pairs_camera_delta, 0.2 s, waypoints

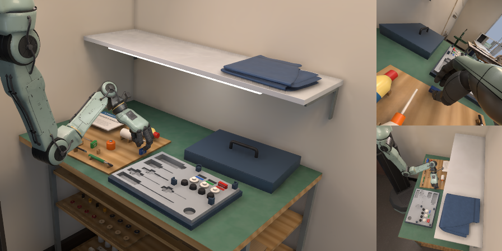R -191 79 1723, 11 87 48, 82 20 -54, 23, tips 19 35 148, 31 77 150, 8 77 150, -14 48 79. Base. Camera 1625, 6 -91 -40

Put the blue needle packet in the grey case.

position x=+0 y=+9 z=+4 rotation rx=+0.5 ry=-0.3 rz=+0.0 grip=+1 thumb thumb_x=+0 thumb_y=+0 thumb_z=+0 index index_x=+0 index_y=-1 index_z=+0 middle middle_x=+0 middle_y=-1 middle_z=+0 ring ring_x=+0 ring_y=+0 ring_z=+0 | base forward=+0 left=+0 turn_left=+0.0
